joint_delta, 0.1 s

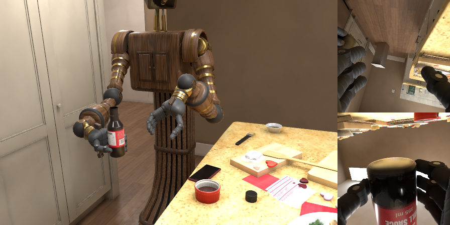R joints 44 -14 41 -104 62 -2, 737 137 149, 30 95 -9, -95 31 0, 52, tips 0 -36 144, 23 34 147, 0 33 147, -23 33 147. L joints 20 21 114 28 -85 -79, 650 286 198, 72 -17 -68, 8 98 -16, 75, tips 0 47 145, 23 -46 147, 0 -46 147, -23 -45 147. Torso joints 852. Camera 1602 759 597, -87 -40 -29, -41 91 -3

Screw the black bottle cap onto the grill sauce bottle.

R499500503499500502485t500525493i500486498m500486497r500487498 L534542444494442561493t500496500i500505500m500504500r500505500
